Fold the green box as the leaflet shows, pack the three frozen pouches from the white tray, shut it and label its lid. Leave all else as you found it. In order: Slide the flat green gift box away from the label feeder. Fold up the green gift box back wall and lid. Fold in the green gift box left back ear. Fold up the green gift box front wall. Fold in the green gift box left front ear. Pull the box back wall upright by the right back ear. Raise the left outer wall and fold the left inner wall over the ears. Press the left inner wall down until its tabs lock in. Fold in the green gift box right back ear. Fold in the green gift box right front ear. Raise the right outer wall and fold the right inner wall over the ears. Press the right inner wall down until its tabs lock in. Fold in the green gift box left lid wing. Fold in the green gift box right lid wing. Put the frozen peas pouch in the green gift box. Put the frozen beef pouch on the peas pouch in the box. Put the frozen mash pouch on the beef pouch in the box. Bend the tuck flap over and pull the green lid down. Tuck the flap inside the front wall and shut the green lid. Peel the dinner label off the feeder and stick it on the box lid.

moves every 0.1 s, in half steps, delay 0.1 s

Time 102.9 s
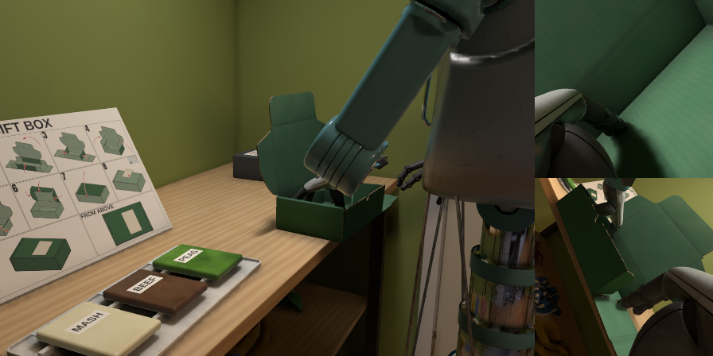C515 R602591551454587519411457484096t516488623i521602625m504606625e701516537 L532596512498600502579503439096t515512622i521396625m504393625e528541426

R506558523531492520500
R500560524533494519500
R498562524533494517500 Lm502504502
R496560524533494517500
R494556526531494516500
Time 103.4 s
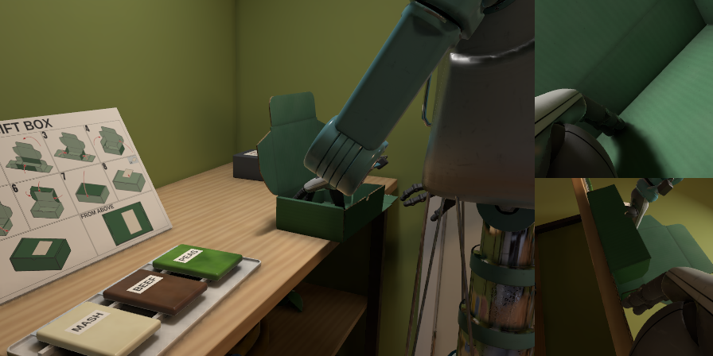C515 R603606558435566538424448461096t516488623i521602625m504606625e688535522 L532597512498600502579503439096t515513622i521396625m504393625e528541426

R486548527527496514500
R472530530515498507500 Lm502504503
R460510531
R460494529 Lm502505503
R468482524
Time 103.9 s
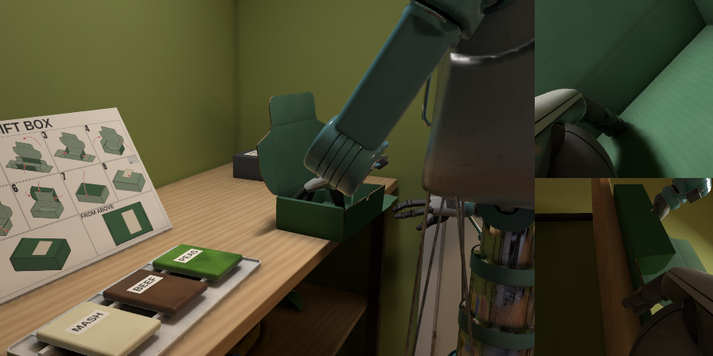C515 R598613564428553546430448450096t516488623i521602625m504606625e675542525 L532596512497600502579503439096t515513622i521396625m504393625e528541426

R481470515494502502500
R491464507487504507500
R496470504477508512500m500501500
R496478502471510516500
R494480500469512518500m499502499 Lt503495501
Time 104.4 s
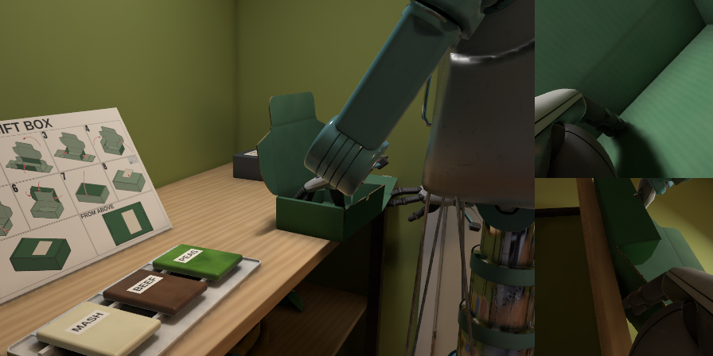C515 R594606567427554542431439460096t516488623i521602625m505605626e678541526 L532596512497600503579504439096t515512622i521396625m504393626e528541426

R494482498467512518500 Lm503505501
R492484493465512515500
R493486487465512513500
R491486481465512511500
R492486479463510509500
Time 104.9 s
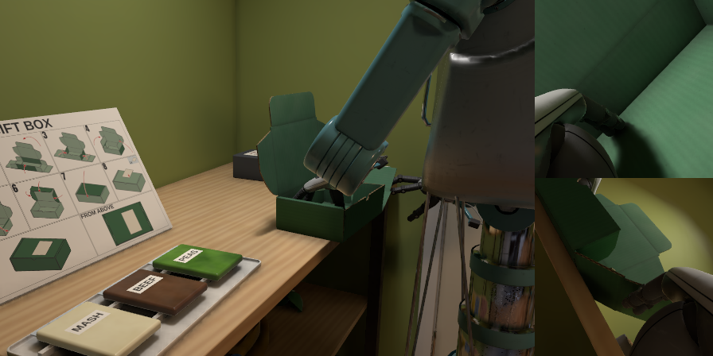C515 R592601565424556533438422489096t516488623i521602625m504606625e679541521 L531596512498600502579503439096t516513622i521396625m504393625e528541426

R490486479463510509500 Lm502505502
R490484479463510509500 Lt503494501
R490482479463510507500m500502500
R490480479463508505500
R490476479464508497500
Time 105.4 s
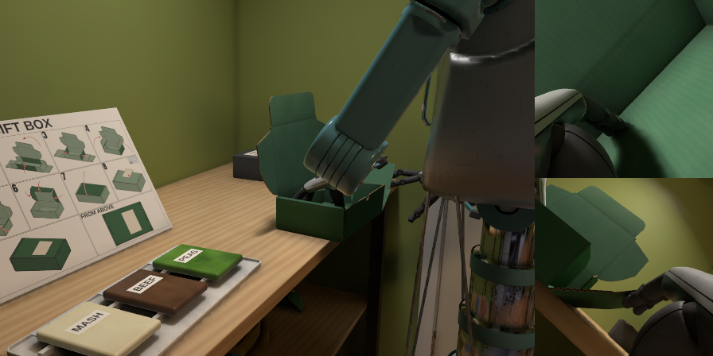C515 R590597558422559521444420522096t516488623i521602626m504607625e683539516 L531596512498600502579503439096t516513622i521396625m504393625e528541426

R490472479465506489500i500505498m501500500
R490470479467504485500i500507498m501499500
R489468481465504485500i500508497m500499500
R487466481465506485500
R485466485467504483500i501506498 Lm502505502
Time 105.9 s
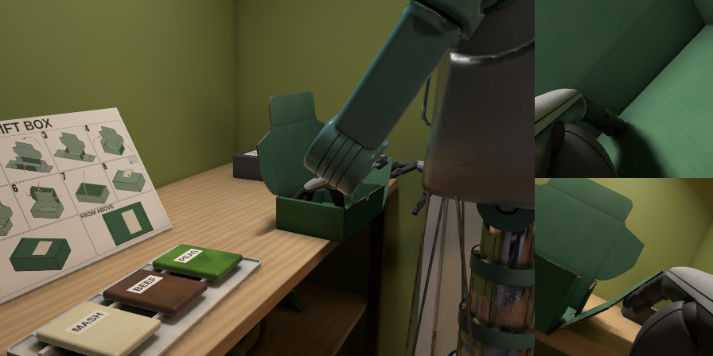C515 R588590552429570506439435546096t516488623i520604625m504607625e690533515 L531596512498600502579503439096t516513622i521396625m504393625e528541426

R481466492478500476500i501506498 Lm502506503
R476466500488496469500
R472464504495492465500i502503499
R470464504497492462500i502501500
R467464506497492462500 L500530496
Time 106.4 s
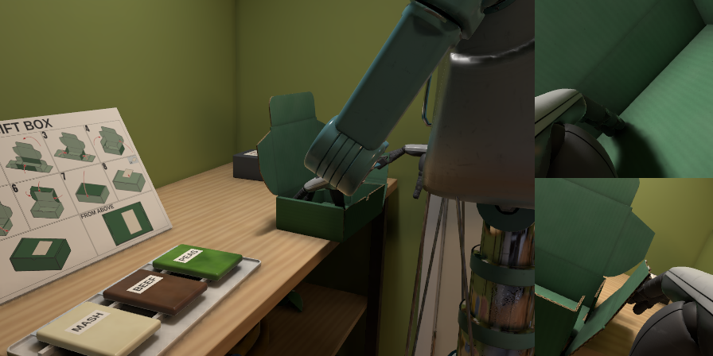C515 R584581549447585492427460555096t516488623i521609623m504607625e694529524 L531596512497600502579504439096t516512622i521396625m504393626e528541426

R467464506495490462500i501499500
R465466507495490462500
R467468508497492464500i500499500 Lm502506502
R480480504498494478500
Ri500499501
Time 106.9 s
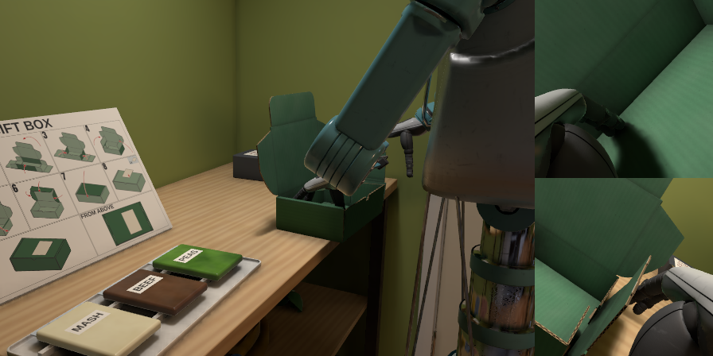C515 R577572550479597487414489550096t516488623i521607623m504607625e681533545 L531596512497600502579504439096t516513622i521396625m504393626e528541426

hold
hold
Ri501499500
hold
Lm502506501
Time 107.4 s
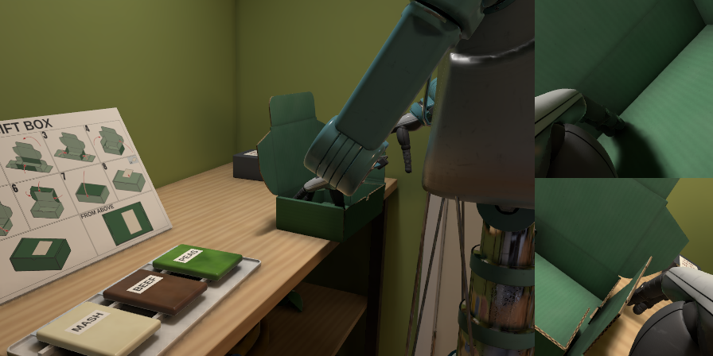C515 R576571550483598486413492549096t516488623i521606624m504607625e679533547 L531596512497600503579504438096t516513622i521396625m504394626e528541426

hold
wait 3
Ri500498500
Ri500496501
Ri500494502 Lm502506502
Ri500492503 Lm502506503
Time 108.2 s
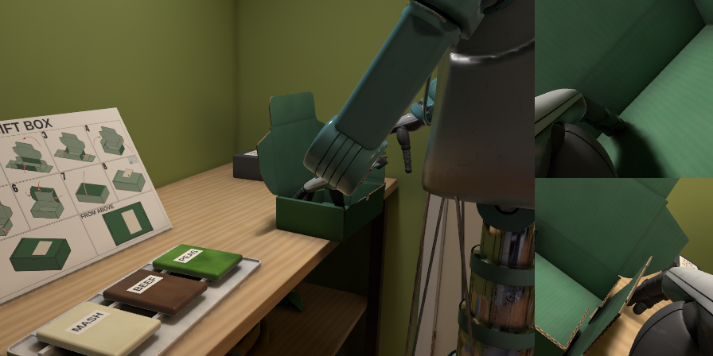C515 R576571550483597486413492549096t516488623i521604624m504607625e679533547 L531597512498600502579503438096t516513622i521396625m504393625e528541426

Ri500492502
Ri500496501
hold
Ri500499500
R488500503504502494500
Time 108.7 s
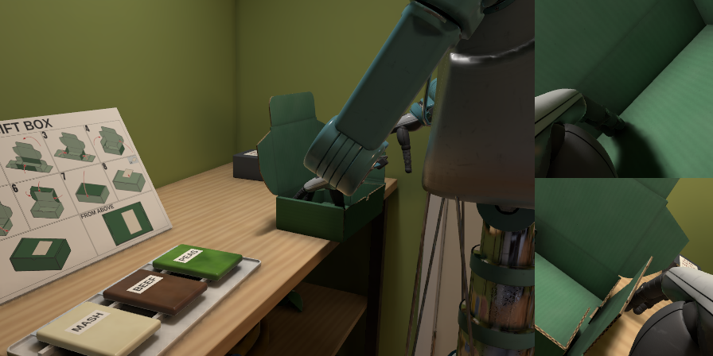C515 R577571550483597486413492549096t516488623i521597626m504607625e679533547 L531596512497600502579504438096t516513622i521396625m504394625e528541426

R467498508511502483500
R451494508516504477500i501499501
R448492504516506477500
R452492492512506479500i501501500
R460494477503502484500i501503499
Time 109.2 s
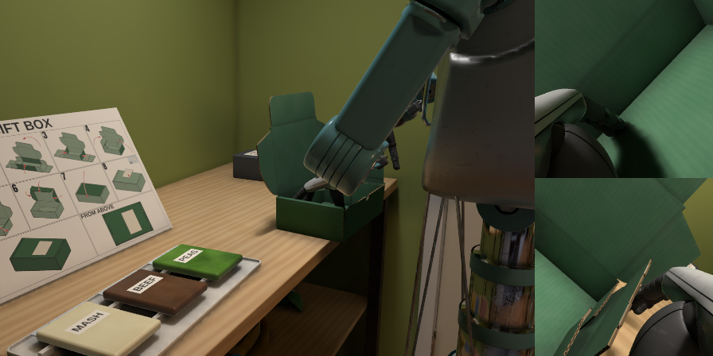C515 R568570551498600497415499552096t516488623i521595627m504607625e663540547 L531596512497600502579504438096t516513622i521396625m504393625e528541426

R464500467497494486500i501505498
R465510465491484483500i501506498
R464518469488480479500
R470528478484482475500
R477534488482488471500i502501500
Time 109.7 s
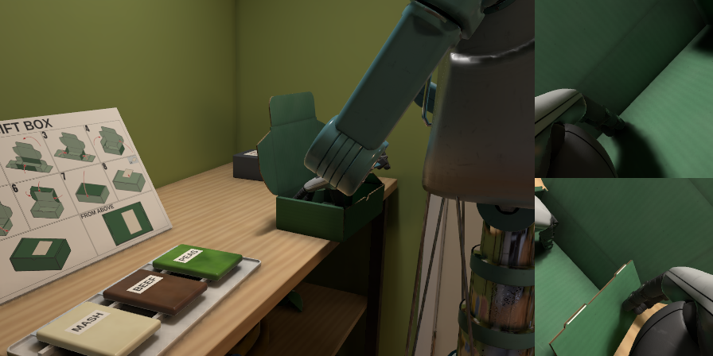C515 R560572542517598492411519542096t516488623i520600625m504607625e641544546 L531596512497600502579504438096t516513622i521396625m504393625e528541426

R484536501482494467500i502499500
R487534511483498465500i500502500
R493532517483500463500i500504500
R491534517483502463500i499505499m500501501
R477536506484506467500e435480505
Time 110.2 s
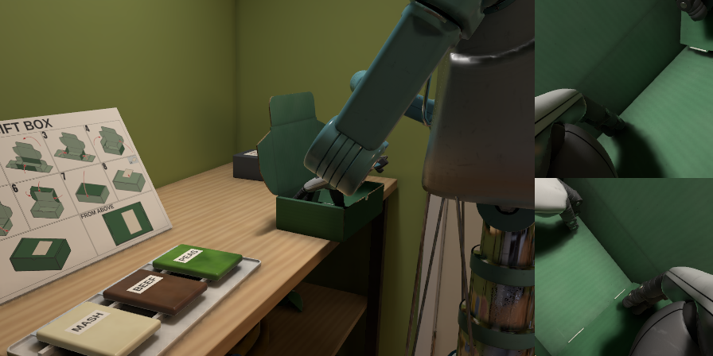C515 R557578543543588481419547536096t516488623i522604625m505606625e628542547 L531596512497600503579504438096t516513622i521396625m504393625e528541426

R474536498488506475500e447478510
R488536505i500503499m498502500e479486512
R503532514e505496510
R512520521
R514508525 L500530494m501507501
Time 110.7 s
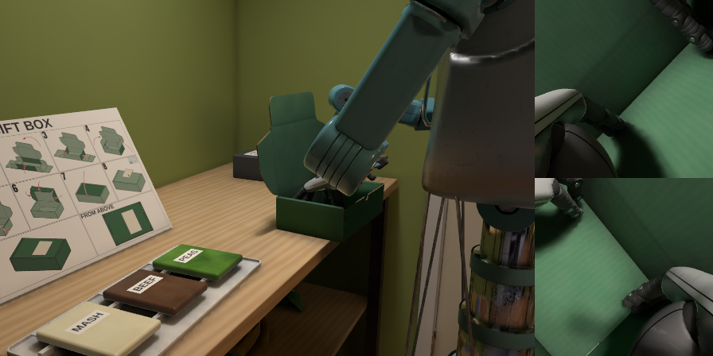C515 R555585543554580474427560533096t516488623i521605624m507605626e618539549 L531596512497600502579504438096t516512622i521396625m504393625e528541426

R518504529500504498500 L499530492
R518502531m494502500 L497530490
R518498531m492501499 L493530485m500507502
R516496531m490500499 L491530481t499495501
R516496531m489499500 L492532479t496496501
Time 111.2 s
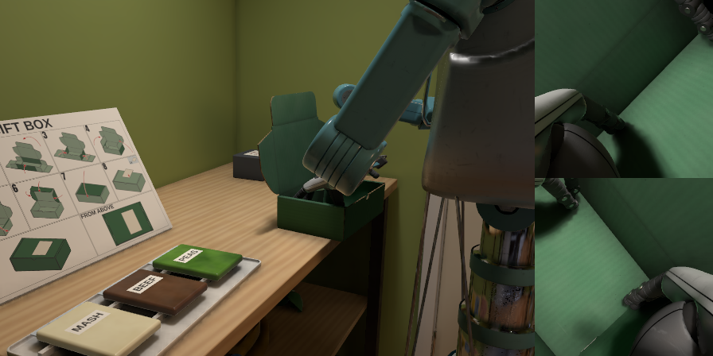C515 R558584547554580473427560531096t516488623i522606624m511609625e621538552 L531596512499600503578503438096t522511622i521396625m508393625e528540426

R512496527506506496500m488497500 L492532479
Rm488496501 L492532479t493496501m495508502
R503498516m489495501 Lt492496501
Rm491494501 Lt490496501m496508503
Lm495508503
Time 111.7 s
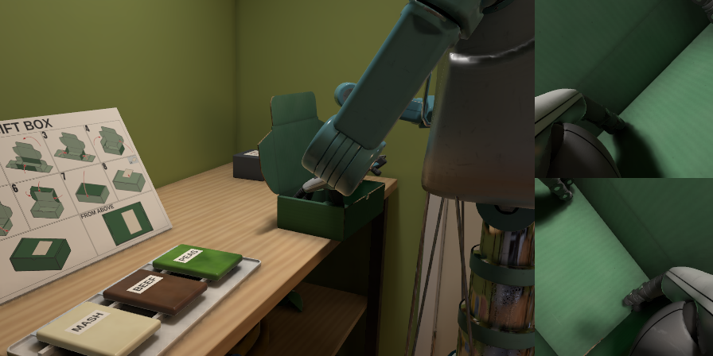C515 R559584549555579473427561531096t515488623i521606624m506609625e622538553 L531596511499600504578503438096t523511622i521396625m507393625e528540425

Rm491493500 Lt489495501
Lt489495500m495508502
Rm491493500 Lt488495500m494508502
Rm491492501 Lt488495500
Lt488495500m494508501
Lm494508501
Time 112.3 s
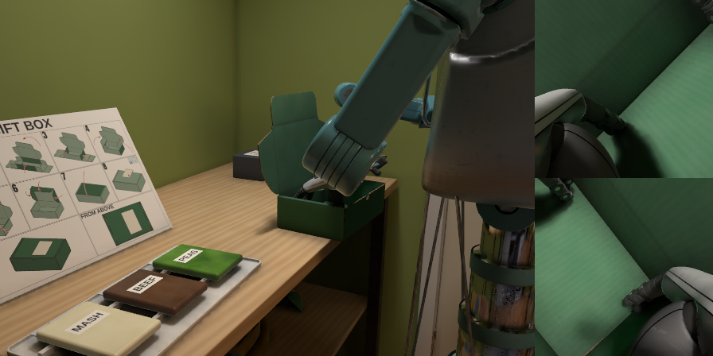C515 R559584549555579473427561531096t515488623i521606624m505609625e622538553 L531596511499600504578503438096t518510622i521396625m506393626e528540425

Rm491492501 Lt490495500
Rm491492500 Lm495508502
hold
Lt491495500m497507502
hold
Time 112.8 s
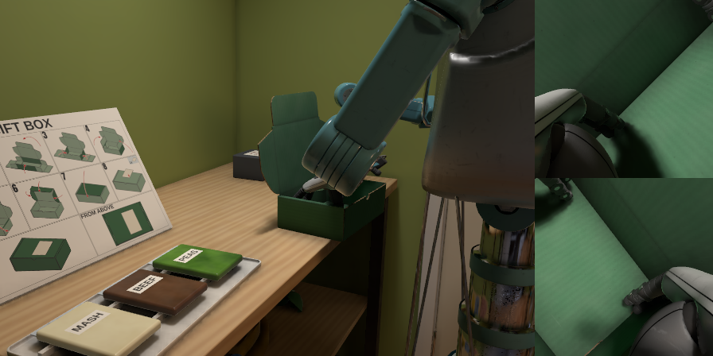C515 R559584549555579473427561531096t515488623i521606624m504607625e622538553 L531596511499600503578503438096t515510622i521396625m502395625e528540424

hold
Lt492496500m499506502
hold
Rm492493500 Lt493496500m499506502
Lm499505502
Lm499505502
Lm500505502
Lt494496500
hold
Lm499505502
hold
Lm499505502
Rm492493501 Lt495497500
Lm499504502
R497504514508502503500 L495532488
R493510512511498509500m493494500 L497530490t495497501m498504502
R495514512511498511500 L499530492
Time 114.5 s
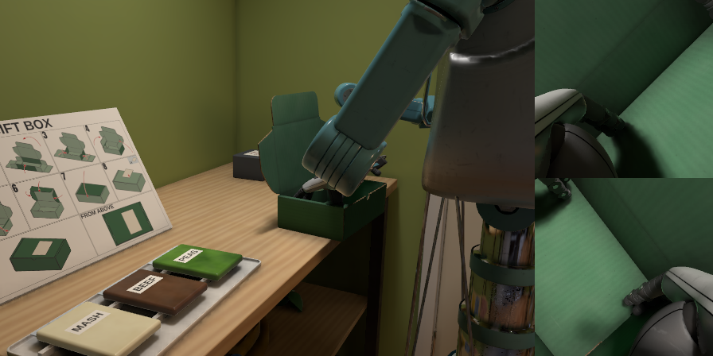C515 R559584549555579473427561531096t516488623i521606624m503604626e622538553 L531596511498600503579503438096t515509622i521396625m504394625e528540424

R499514514509502509500m495499499 L501530492t496497501
R501514514508504507500m495502499
R501516514508504507500m495505499 Lt498497500m500503501
R503520514508506505500m495508499 L499530490t499497500m500503501
R503520514506506504500t499503501m496510499 Lm500502501
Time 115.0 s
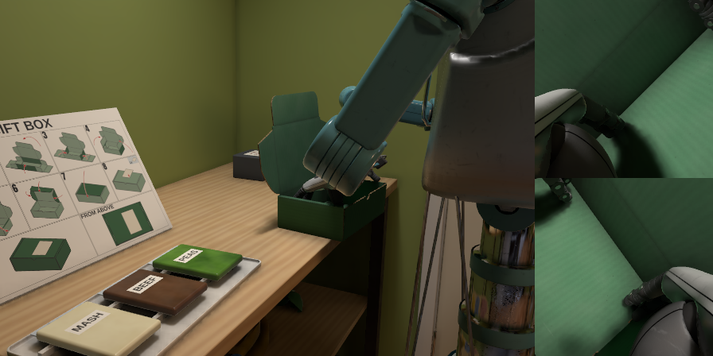C515 R558587549548585478421553531096t516485622i521606624m502597626e625539552 L531596511498600503579503438096t513509623i521396625m503395626e528540425

R505518512t499506502m496511498
Rt499509503m497510498 Lt500498500m500502501
Rt500511504m497511498 Lm501502501
Rt500512504m498511498 Lt501498501
Rt500513504
Rt500514505m498508498
Rt500515505m498507498 Lt501498501
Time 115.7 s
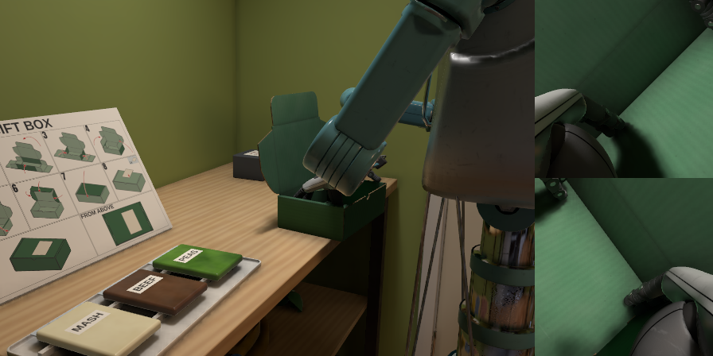C515 R558588550547585479421552533096t515481621i521606624m503607626e626539552 L531596511498600502579503438096t514509622i521396625m504394625e528540425

Rt500517505
Rt499518505m498505497 Lt502498500
Rt499518505m499505497
Rt499519505 Lt502498501m500501502
Rt499520505m499504498 Lt502498501
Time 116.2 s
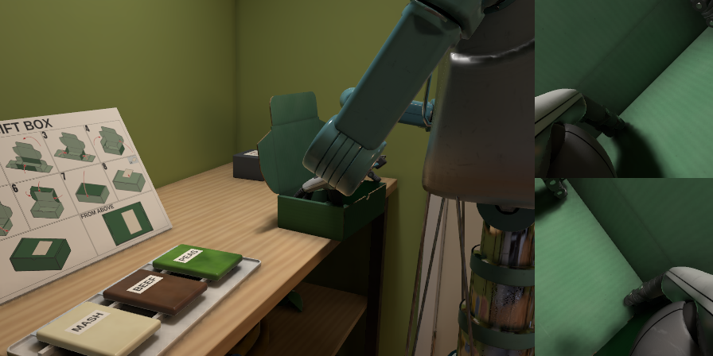C515 R558588550548585479422553533096t516483621i521606624m503608625e626539552 L531596511498600502579503438096t514509622i521396625m504394625e528540425

Rt499521506m498503499
Rt499521506 Lm500500501
Rt499522506m498502499 Lt503498501
Rt499523506
Rt499524506m498501499
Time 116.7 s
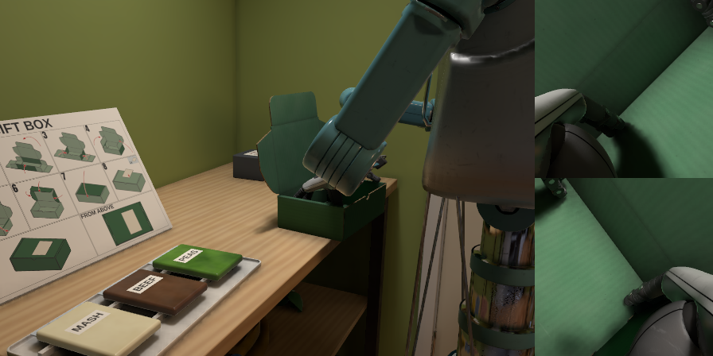C515 R558588550548585478422553533096t516484621i521606624m504608625e625539552 L531596511498600503579503438096t515509623i521396625m504395626e528540425

Lt503498500
Rt498525506 Lm500499500
Rt498525506m498501500 Lt504498500
R494510500502502502500t498526506m498500500 L500506494
R483498483500502496500t498527506 L502466498
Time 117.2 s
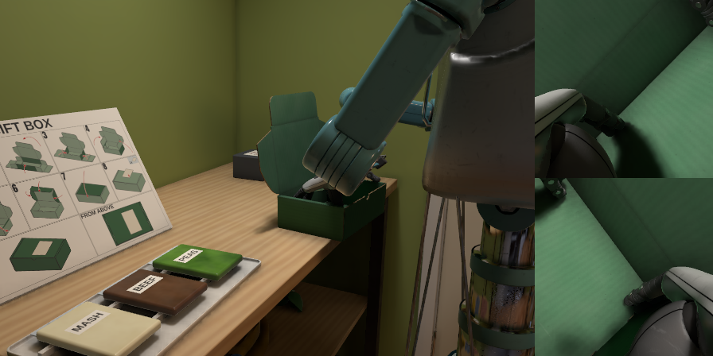C515 R558588550549584478422554533096t515485622i521606624m504608625e625539552 L531596510499600502578502438096t515507623i521396625m505393625e528540425

R473486466497502492500 L502424506t501501501e481486511
R469476456495500488500m501499500 L499398510t498504500e474480520
R477482464495500490500t501490498e458484499 L496406498496498496500t497504500e477480518
R487506481t501480496m502499500e481488509 L489424481491494487500t498503500e477482508
R496524496t501481496m501499501 L481444466485490481500t499502500
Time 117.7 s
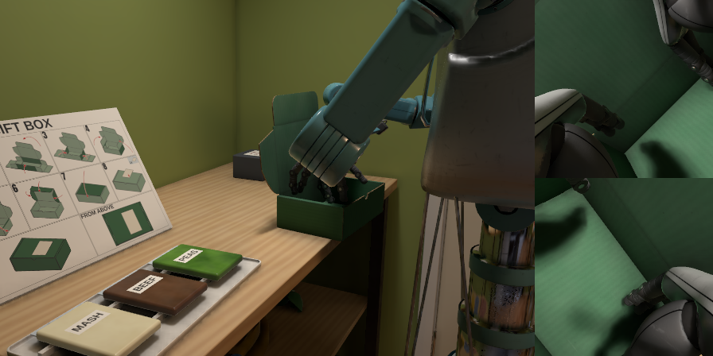C515 R552584541557578475428562531089t514503627i521606624m503607625e615537550 L531576510501600500579499439096t516511623i521396625m504394626e523537427

R500524500t501489497 L475460456482488475500
R500520500 L470470452484486473500
R500520500 L464476449490482473500
R502520500 L460480451498478474500
R506518498 L453484452504476474500
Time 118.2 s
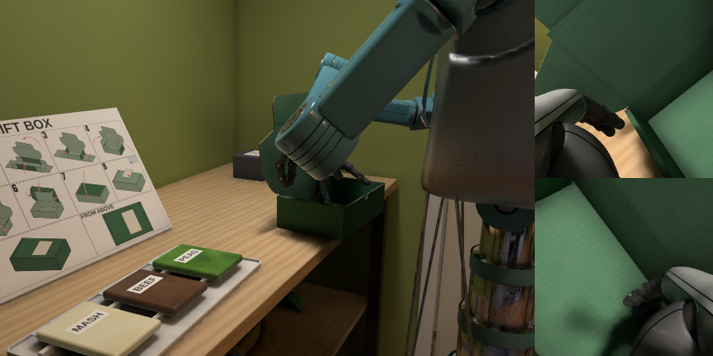C515 R551588542555580475427560532096t515488623i521604625m504602626e615537550 L524567498525596491583474451096t515512623i521396625m504394626e518534422

Rm501506499 L449486454506476474500
Rm501508498 L447488454506474476500e489482439
Ri501504498m501509498 L461490465505480482500
Rm500509498 L479496484503490490500
Ri501505498m500510498
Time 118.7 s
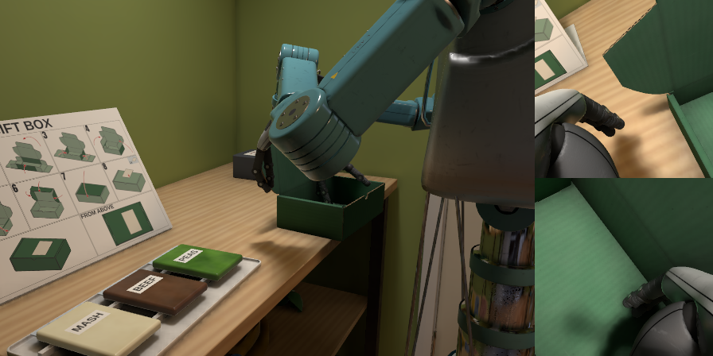C515 R551588542554580476426559532096t515488623i521603625m504602625e615537550 L514563487544590503585460466096t515512623i521396625m504394626e515530407

Ri501506498m500511499 L498502502
Rm500512499
Ri501507497m500513498
hold
Rm500514498
Ri501507497 L498502502
Ri501508497m500515498
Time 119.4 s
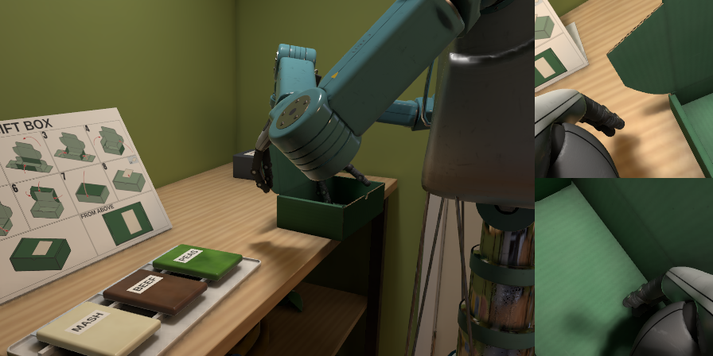C515 R551588541554580476426559532096t515488623i521603625m504602625e615537550 L514563487544590503585459467096t515512623i521396625m504394626e515530407

Rm500516497
Ri501509497m500517497
Rm500517497
Rm500517497
Rm500518496
hold
Rm500519496
hold
Ri501507497m500520496
hold
Rm500521495
Ri501506498
